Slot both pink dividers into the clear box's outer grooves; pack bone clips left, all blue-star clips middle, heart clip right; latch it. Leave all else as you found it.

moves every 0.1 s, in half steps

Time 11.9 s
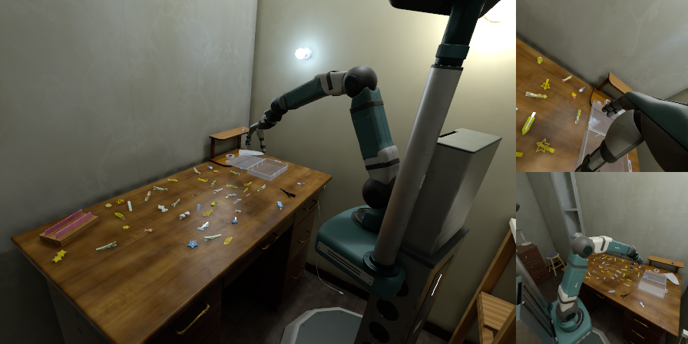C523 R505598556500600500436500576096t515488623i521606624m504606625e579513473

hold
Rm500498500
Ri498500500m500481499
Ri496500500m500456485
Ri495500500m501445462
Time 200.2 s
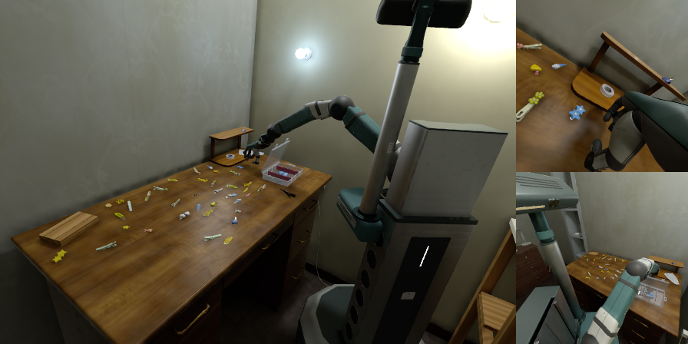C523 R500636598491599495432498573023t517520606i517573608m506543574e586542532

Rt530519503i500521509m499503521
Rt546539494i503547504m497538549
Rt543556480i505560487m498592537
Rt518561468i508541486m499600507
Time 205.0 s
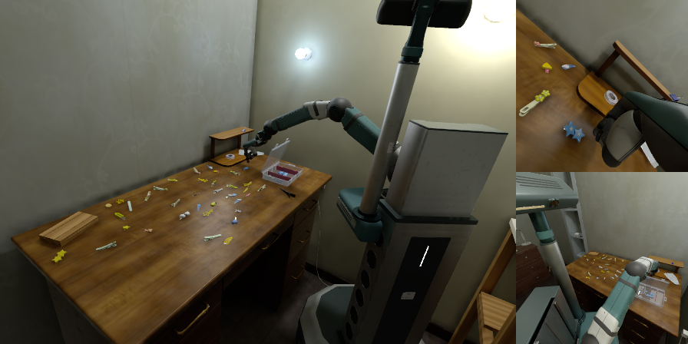C523 R497633598500600500422500563000t521544580i517547624m507544574e585544532

hold
hold
hold
Rt500500501i500502501
Rt499501509i498513503
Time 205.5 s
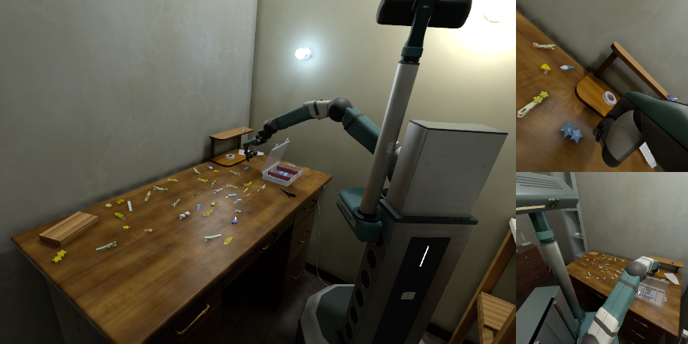C523 R497632598500600500422499563000t521544580i517547624m507544574e585544532

Rt497488533i497532505
Rt495462542i498546501
Rt495445531i500545496
Rt498459513
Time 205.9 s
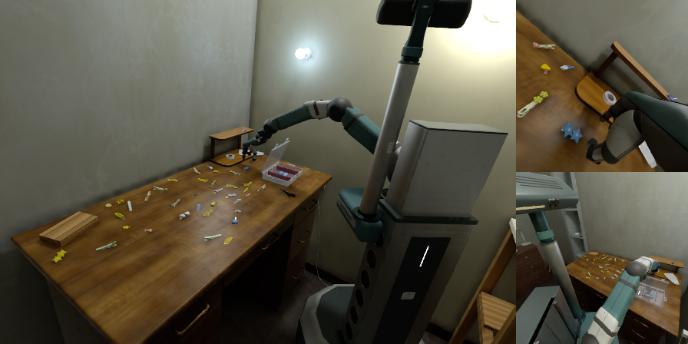C523 R497632598500600500422499563039t516513624i515590628m507544574e585544532

Rt499477500
Rt499491498
hold
R502500499t500506501i500495501
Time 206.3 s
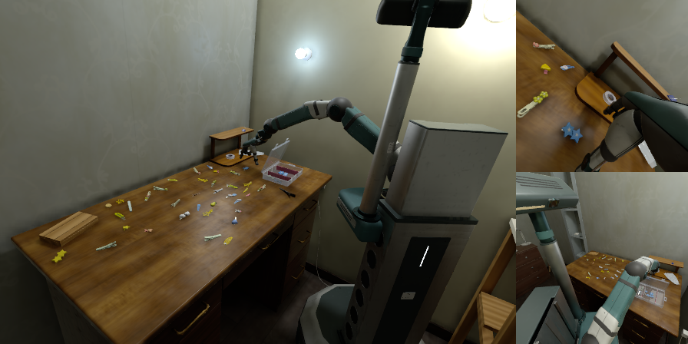C523 R497632598500600500422499563069t515489624i515603625m507544574e585544532

R503502495502496499500t500512501i500487501
R505504493506490498500t500513501
R507508489510486497500t500510497i500493498
R508510488510484497500t500509492i500493489
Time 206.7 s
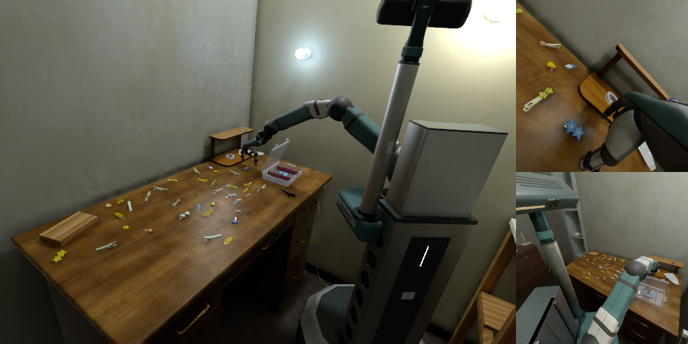C523 R498633597501600504419498559049t515503624i516590626m507544574e585543531

R508510488512484495500t500512484i500489482
R508510488510484494500t501510485i501490484
R507508489509486495500t501511489i501491491
R503506492506490498500t501508497i500497500
